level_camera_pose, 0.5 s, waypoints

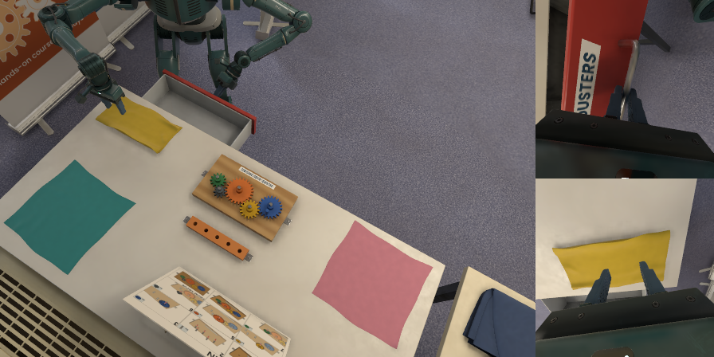R -494 1041 764, 1 100 0, -91 1 41, 51. L -167 1260 1002, -58 63 -52, 32 76 56, 12. Base. Camera 1955, 5 90 43, 100 -6 0
R377760441501600500409501541051 L458815501442563448532576556012 B500500500

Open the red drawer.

L462816507442563449532576557000
